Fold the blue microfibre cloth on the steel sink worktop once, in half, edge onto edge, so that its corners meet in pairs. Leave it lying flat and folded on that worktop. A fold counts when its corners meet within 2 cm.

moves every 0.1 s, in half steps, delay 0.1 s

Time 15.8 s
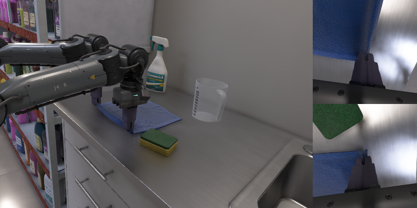C522 R489582397501600501423502436004e423546337 L454582439502600501424502436005e370542427

R544436537511500487500 L540440535511500489500
R553444546513500485500 L549448541513500485500
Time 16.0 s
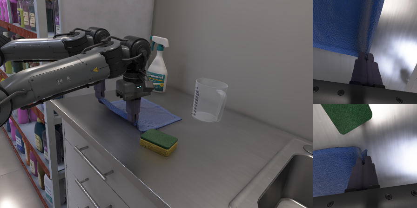C522 R492576400505600504424507436005e425544339 L457575441505600504424507436004e371539429

R557458550515500483500 L555460546515500483500
R561480552515500481500 L559482548515500481500
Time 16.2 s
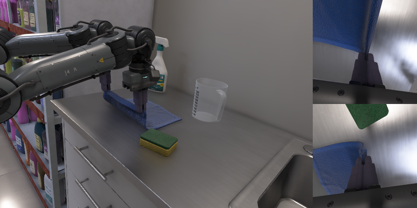C522 R498569405511599509424514436005e428541342 L462569446511599509424514436004e374537430

R565502552515500479500 L561502552517500479500
R563526550515500481500 L559524550517500481500
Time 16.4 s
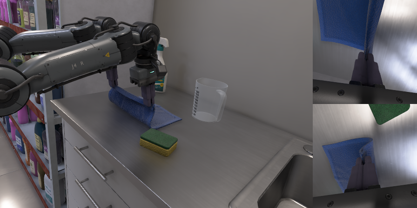C522 R505566411517597514425523437005e430538345 L469567451517597514426522437004e377534429

R555546546515500483500 L553542544515500483500
R544552537513500485500 L540550533511500485500
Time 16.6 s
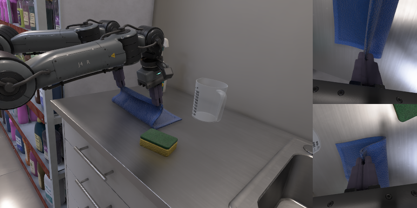C522 R512569416524595520427531439005e432535346 L475569457524595520427531439004e380533426

R530550526509500489500 L526548524509500489500
R517542515507500492500 L517540515507500492500
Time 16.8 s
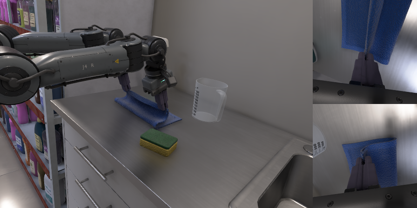C522 R517574420529593524429538440005e433534348 L480574460529593524429537440004e381532423

R509530509 L511526509
R506516502 L504514504502500498500
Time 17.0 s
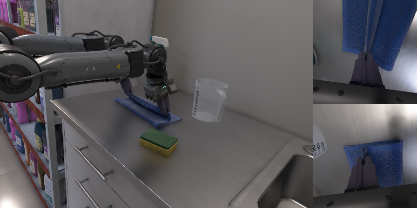C522 R519579422532591526430541441005e434533348 L482579462531591526430541441004e382532421

hold
hold
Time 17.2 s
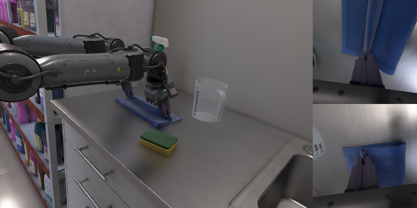C522 R520581423532591527431542441005e434532348 L483580463532591527430542441004e382532421

hold
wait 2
R504502504 L504502504
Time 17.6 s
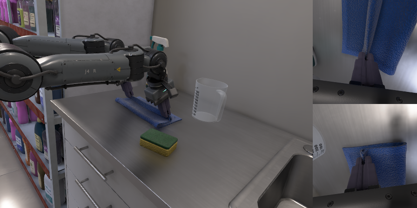C522 R520581423532591527431542441005e434532348 L483580463532591527430542442004e382532421

R508502507 L508502507
R509498509 L510498507
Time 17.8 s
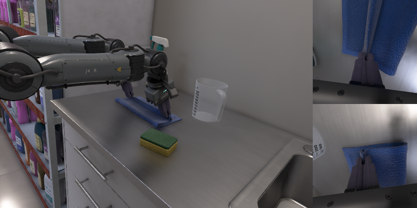C522 R520581423532591526430542441005e434532349 L483581463532591527430542442004e382531421

R508498507500500500540 L508498505500500500540
R504500502502500500540 L504500504500500500540
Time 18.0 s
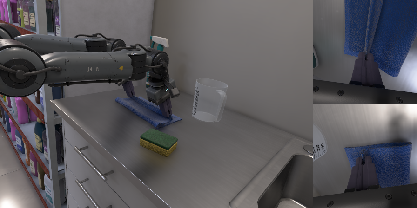C522 R521581424532591527430542441005e435530350 L484580464532591527430542442004e383530422

R502498502502500498540 L502500502502500498540
R502498502500500498540 L502498502502500498540
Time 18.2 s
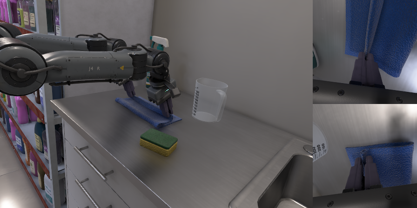C522 R522581424532591527430542442016e436530350 L484580465532591527431542442004e384529422

R502496502500500500535 L502498502500500500540
R504496502 L504498502500500500540
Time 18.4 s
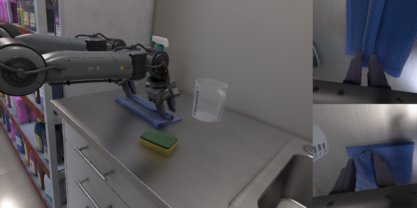C522 R522581425533591527431542442044e436530350 L485580465533590527431543442024e383530422

R504496504502500498500 L506498502502500498527
R509496509504500494500 L510496507504500494500
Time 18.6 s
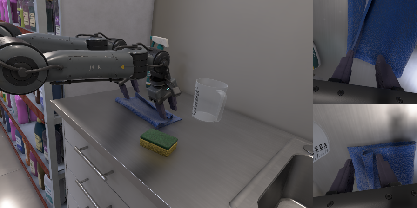C522 R522580425533590528431543442047e436529350 L485580465533590528431543442044e384529422

R515496513507500492500 L515496513507500492500
R523494520509500489500 L523494520509500489500
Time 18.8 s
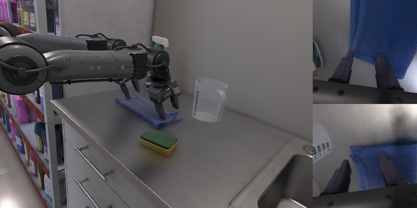C522 R523580426535589529432546443058e436529350 L486580466535589529432546443044e384529422

R527492522511500487500e499494510 L527492522511500487500
R525490522511500489500 L525490522511500489500
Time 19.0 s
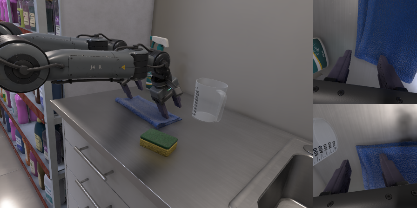C522 R526579428539586532434551445058e437528351 L489579468539586533434551444058e384529422

R523484520509500489500 L523484520509500491500
R521468515507500490500 L521468515507500492500
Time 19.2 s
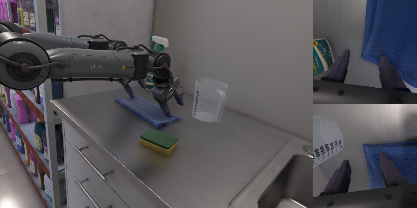C522 R529578431542583536436555447058e437527352 L492578471542583536436555446058e385528422

R511456509504500496500 L513454509504502494500
R498442498 L498442500500502498500
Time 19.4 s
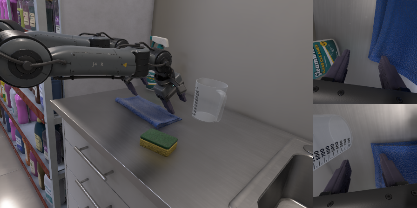C522 R531574432545581538438558448058e437526352 L494573472544581538438558448058e386527423

R487436487498500502500 L483440489498500502500
R468444474494500506500 L468442474495498508500
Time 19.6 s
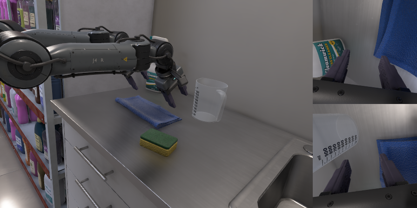C522 R530567432545581538438559448058e437527352 L493567472545581537438558448058e385527423

R456454463491500509500 L456454463493498510500e483516515
R453470459491500511500 L453470459491500511500e479518519
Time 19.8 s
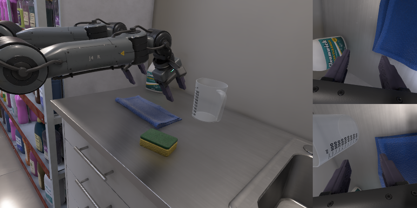C522 R526561428543583536436556447058e436529351 L489560468542583536436555447058e384528423

R456484463491500511500 L454486463491500511500
R473494478 L473494478493500508500
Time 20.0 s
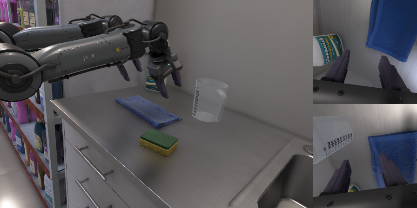C522 R521558424539586533434551445058e434532349 L484558464539586533434551445058e382531425

hold
R500500500 L500500500
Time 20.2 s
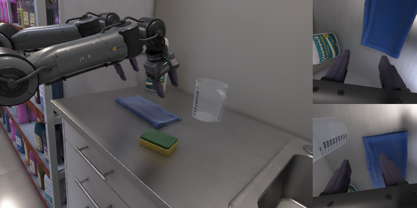C522 R519557422538587532433549444058e433534347 L482557462537587531433549444058e381532427

hold
hold
